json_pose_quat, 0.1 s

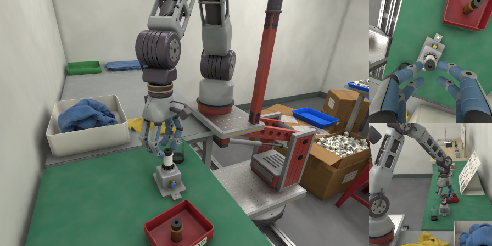R 655 317 117, 0 0 -100, 89 45 0, 28, tips 18 -22 147, 18 22 146, -18 22 147, -18 -21 147. Camera 798 779 433, -36 -81 -45, -92 40 1
{"arm": {"position": [0.655, 0.317, 0.117], "rotation": [0.000, 0.524, 0.852, 0.000], "gripper": 0.028, "thumb": [0.018, -0.022, 0.147], "index": [0.018, 0.022, 0.146], "middle": [-0.018, 0.022, 0.147], "ring": [-0.018, -0.021, 0.147]}}

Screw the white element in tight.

{"arm": {"position": [0.662, 0.324, 0.117], "rotation": [0.000, 0.278, 0.961, 0.000], "index": [0.018, 0.023, 0.146], "ring": [-0.018, -0.021, 0.146]}}
